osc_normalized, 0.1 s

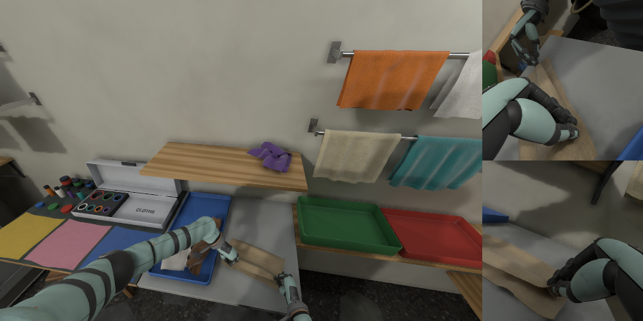R 364 -79 23, 49 43 -76, 87 -15 47, 0, tips 11 40 103, 18 40 105, 2 42 107. L 397 106 19, 0 0 -100, 18 98 0, 0, tips 12 -32 105, 18 -43 106, 3 -42 106. Base. Head 9 36. Camera 84 14 770, 80 12 -59, 15 -99 0

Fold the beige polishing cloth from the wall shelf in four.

[-0.010, -0.001, -0.001, -0.004, -0.011, -0.011, 1.00, 0.000, 0.000, 0.000, 0.000, 0.000, 0.000, 0.000, 0.000, 0.000, 0.000, 0.000, 0.000, -0.004, 0.000, -0.010, 1.00, 0.000, 0.000, 0.000, 0.000, 0.000, 0.000, 0.000, 0.000, 0.000, 0.000, 0.000, 0.000, 0.000, 0.000]
